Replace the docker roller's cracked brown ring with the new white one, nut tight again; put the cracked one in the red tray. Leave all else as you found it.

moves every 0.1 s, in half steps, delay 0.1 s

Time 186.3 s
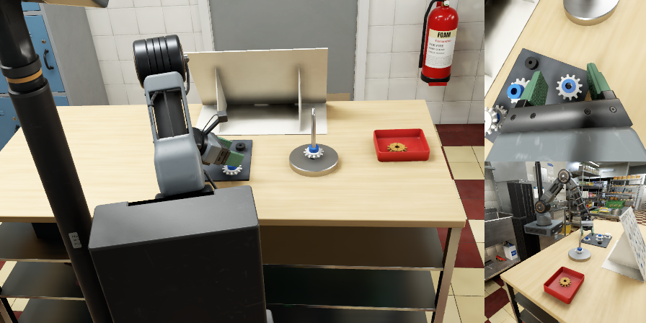C535 R474712560574558535543500410068e446610498

hold
hold
R500520500
R500536500
R500540500
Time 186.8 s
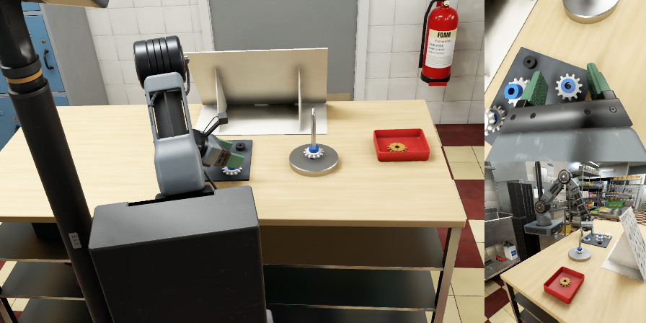C535 R475716560574558535543500410068e446613501

R500530500
R500520500
R499512503
R500506500
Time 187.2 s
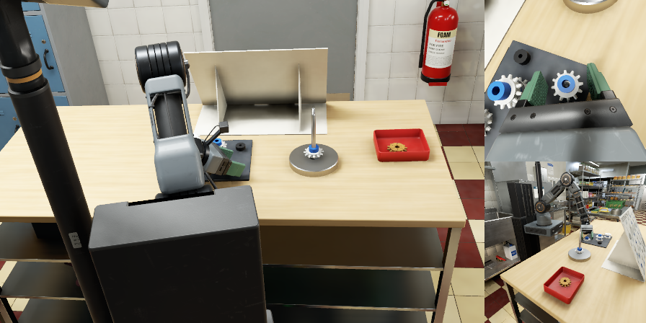C535 R475720560574558535543500410068e445615503

hold
R500502500
hold
R500500500
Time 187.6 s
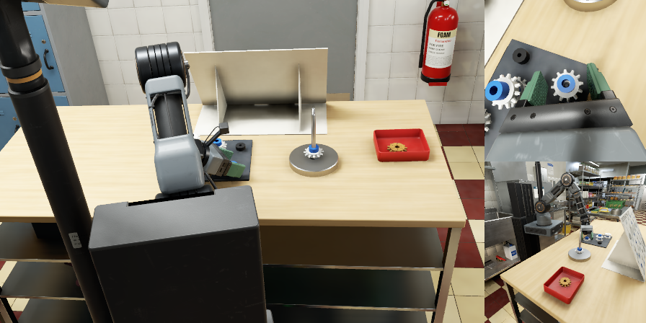C535 R474721560574558535543500410068e445616504

hold
R500500500502500499478
R500500500
R500500500500500500500
hold
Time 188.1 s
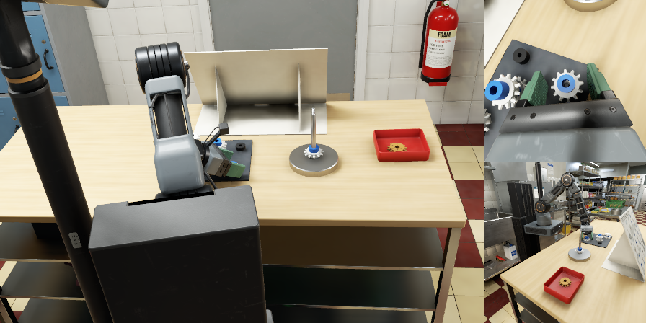C535 R474721560574557535543500410061e445616504

hold
hold
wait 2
R500484500
R500464500
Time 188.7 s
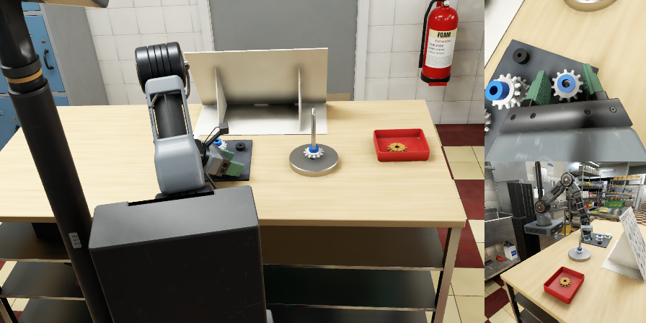C535 R475721560574557535543500410055e445616504

R504442498
R509432500
R523428503
R537432504
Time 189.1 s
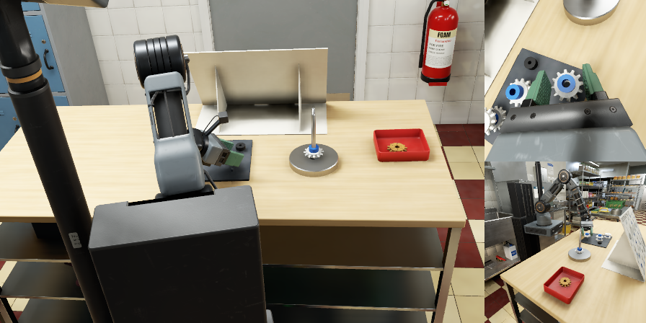C535 R476709560574558536543500410055e448607495

R550438504
R554444504
R555444506
R555444506
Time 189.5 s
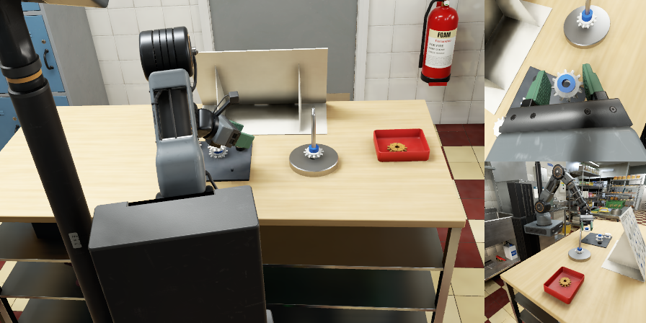C535 R486696561574558535543500410055e454601488

R554444504
R554444504
R555444506
R558444507
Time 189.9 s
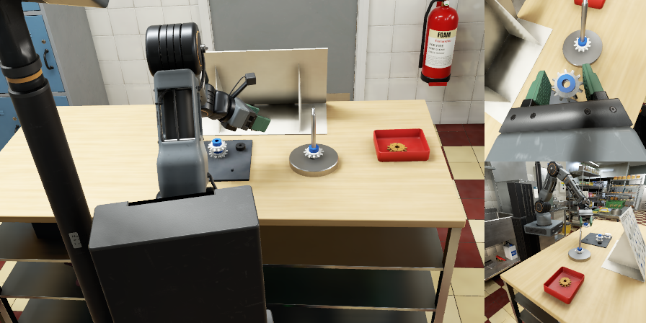C535 R497684563574558536543500410055e458597481

R562450506499500498500
R564456507
R569468507
R573476507
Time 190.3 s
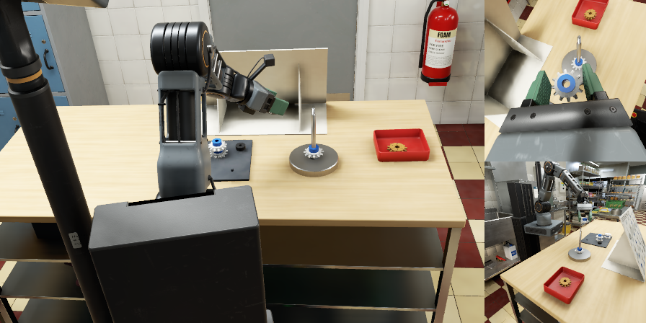C535 R510674564574557536544500410055e462596478

R576486508
R576494508
R567498508
R555500506
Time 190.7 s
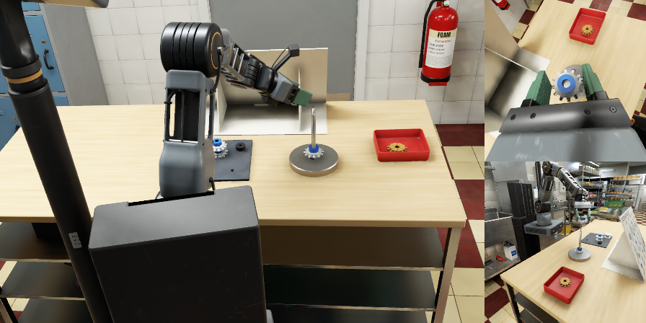C535 R526672566574557535543500410055e468598480

R537506504
R519514503
R507514501500498500500
R500510500
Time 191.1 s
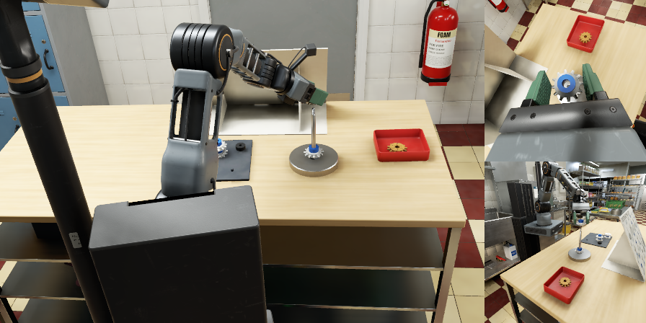C535 R533674567574557536544500410055e470599482

R499504498
hold
R500502500
hold
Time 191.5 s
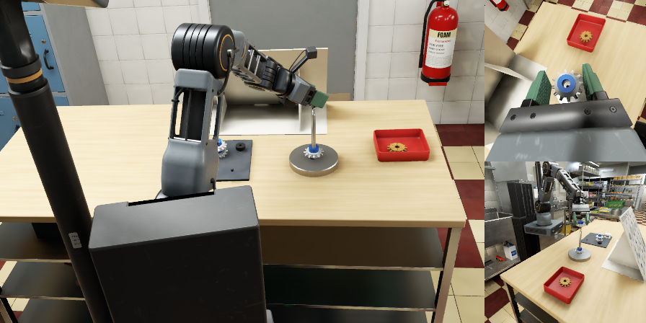C535 R533675566573557536544500410055e470599482

hold
hold
R498514501
R496528502
R496536502
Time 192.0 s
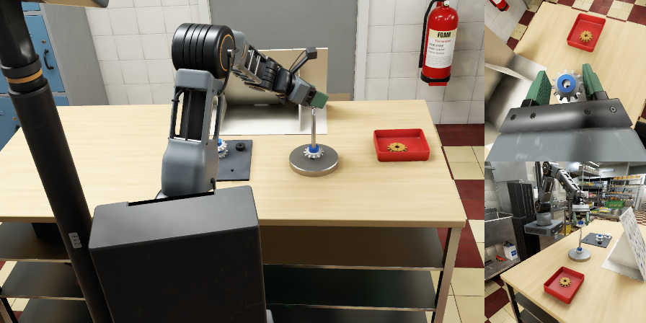C535 R533677566573557536544500410055e471600483

R498536501
R502534499
R502538499
R502552499
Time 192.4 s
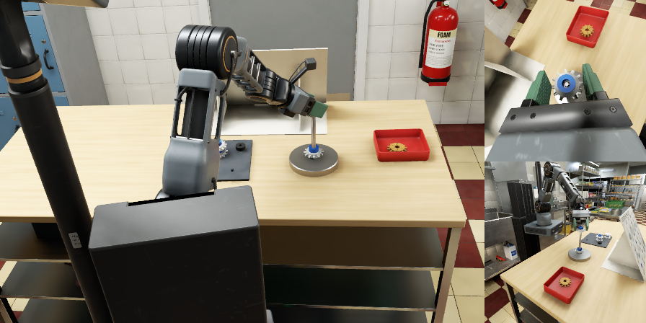C535 R533684567574557536544500410055e472602487

R500570500
R500580500
R498582501
R498570501
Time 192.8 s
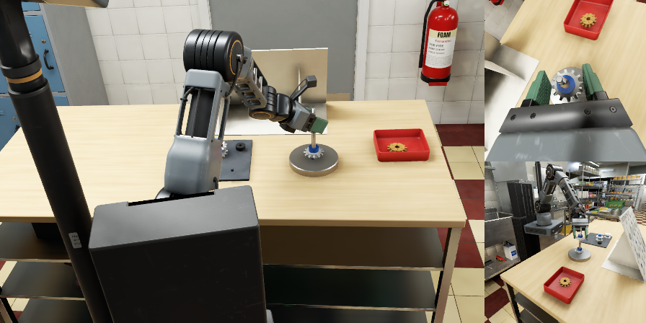C535 R533699566574557536544500410055e475609495

R500552500
R500530500
R500518500
R500508500
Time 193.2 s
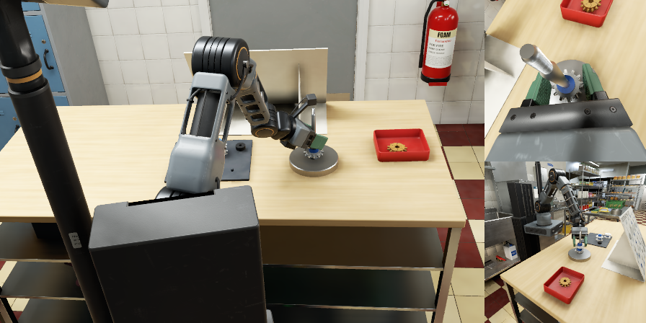C535 R533709566574557536544500410055e477613499

R500504500
hold
hold
R500502500
R500504500
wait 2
